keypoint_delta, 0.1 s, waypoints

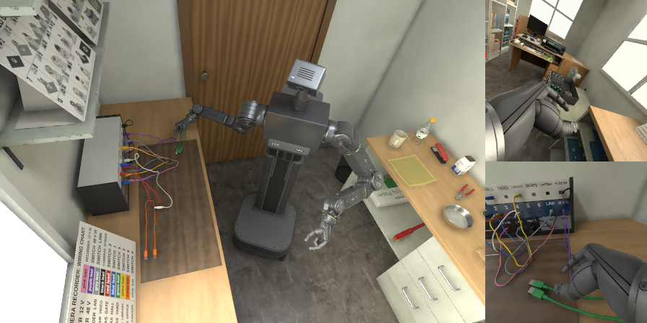R -291 1216 1214, -8 72 -69, -99 0 11, 13, tips 13 21 104, 13 57 106, 5 37 63, -8 34 55, -18 33 50. L 363 1079 491, -86 37 -34, -41 -11 90, 13, tips 13 -21 104, 13 -57 105, 5 -36 63, -8 -34 55, -18 -33 50. Base. Camera 1282, 6 76 65, 100 -8 0

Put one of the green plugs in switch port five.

R495515488495499500504499499t500500500i500500500m500500498r500500499l500500499 L499501499498498504502499496i500500500m500499499r500500500l500500499 B500500500
